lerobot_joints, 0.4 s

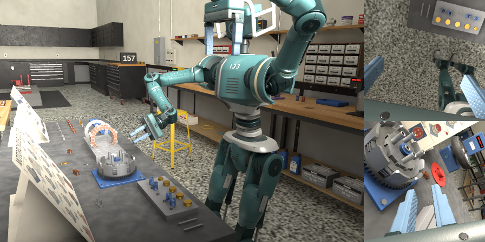R joints 81 35 -116 117 -10 -70 39, 523 -78 1001, 92 21 -34, 38 -26 89, 22. L joints -22 137 35 67 130 -108 8, 435 408 1361, 0 0 -100, 0 -100 0, 110. Torso joints 477. Base. Camera 878 1043 1355, -45 -86 -23, -89 46 1
{"right_j1.pos": 80.6, "right_j2.pos": 34.8, "right_j3.pos": -116.5, "right_j4.pos": 117.1, "right_j5.pos": -9.6, "right_j6.pos": -70.3, "right_j7.pos": 38.6, "right_grip.pos": 20, "left_j1.pos": -22.2, "left_j2.pos": 137.2, "left_j3.pos": 35.3, "left_j4.pos": 67.4, "left_j5.pos": 129.6, "left_j6.pos": -108.1, "left_j7.pos": 7.9, "left_grip.pos": 100, "t1.pos": 476.6, "forward.pos": 0.0, "left.pos": 0.0, "turn_left.pos": 0.0}

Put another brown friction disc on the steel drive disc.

{"right_j1.pos": 81.1, "right_j2.pos": 47.4, "right_j3.pos": -108.9, "right_j4.pos": 122.8, "right_j5.pos": 3.7, "right_j6.pos": -64.5, "right_j7.pos": 49.9, "right_grip.pos": 20, "left_j1.pos": -22.2, "left_j2.pos": 137.2, "left_j3.pos": 35.3, "left_j4.pos": 67.4, "left_j5.pos": 129.6, "left_j6.pos": -108.1, "left_j7.pos": 7.9, "left_grip.pos": 100, "t1.pos": 476.4, "forward.pos": 0.0, "left.pos": 0.0, "turn_left.pos": 0.0}
